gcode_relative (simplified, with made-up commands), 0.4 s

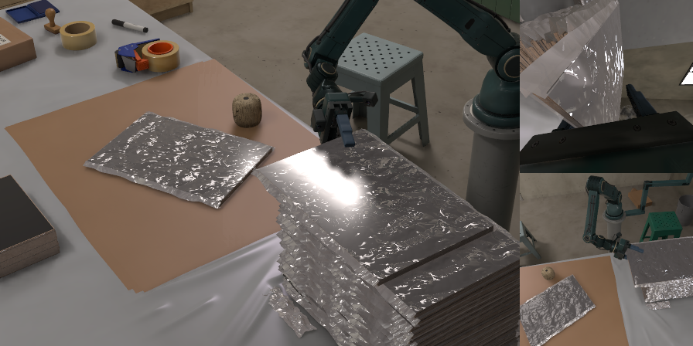R 489 27 238, 42 87 -26, 2 28 96, 70. Camera 1391 1112 1198, -44 -68 -58, -82 57 -4

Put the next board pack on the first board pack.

G91 G1 X0.8 Y6.9 Z51.0 A-0.1 B0.1 C0.1 S29.5
